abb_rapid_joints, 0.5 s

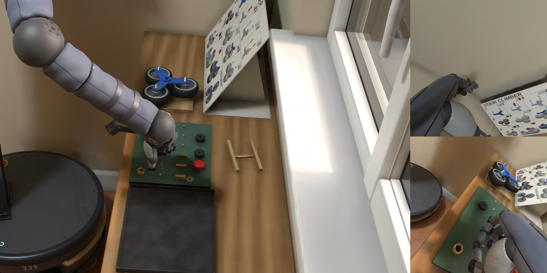R joints 11 76 -51 76 131 -52 -110, 343 -470 789, 0 0 -100, 26 97 -1, 4, tips 18 32 106, 19 60 108, 7 44 68, -10 40 60, -21 39 55. L joints 87 -7 -36 71 26 -115 41, 610 -23 1313, 0 0 -100, -100 0 0, 96, tips 15 12 123, 21 -106 124, 4 -106 125, -13 -107 122, -28 -104 102. Torso joints 782. Camera 111 -1605 1815, 24 74 -63, 97 -24 8
T_ROB_R: MoveAbsJ [10.9,75.8,-50.7,76.5,131.2,-51.9,-109.9], vmax, fine, tool0;
T_ROB_R: g_MoveTo 4.5;
T_ROB_R: Set_thumb [18.1,32.3,106.5];
T_ROB_R: Set_index [18.5,59.8,108.1];
T_ROB_R: Set_middle [6.7,43.8,68.0];
T_ROB_R: Set_ring [-9.7,39.9,60.1];
T_ROB_R: Set_little [-20.6,38.9,54.5];
T_ROB_L: MoveAbsJ [87.1,-6.6,-36.5,71.4,26.0,-115.1,41.1], vmax, fine, tool0;
T_ROB_L: g_MoveTo 96.0;
T_ROB_L: Set_thumb [15.0,12.0,123.1];
T_ROB_L: Set_index [21.1,-105.7,124.2];
T_ROB_L: Set_middle [4.0,-106.2,125.3];
T_ROB_L: Set_ring [-12.5,-106.9,121.5];
T_ROB_L: Set_little [-28.1,-104.4,102.2];
Set_torso [782.0];

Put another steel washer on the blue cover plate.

T_ROB_R: MoveAbsJ [22.8,71.1,-56.2,89.4,114.1,-46.7,-84.9], vmax, fine, tool0;
T_ROB_R: g_MoveTo 0.0;
T_ROB_R: Set_thumb [17.8,35.3,104.6];
T_ROB_R: Set_index [19.3,55.0,105.9];
T_ROB_R: Set_middle [6.7,43.8,65.4];
T_ROB_R: Set_ring [-10.2,41.3,58.2];
T_ROB_R: Set_little [-21.0,40.8,52.7];
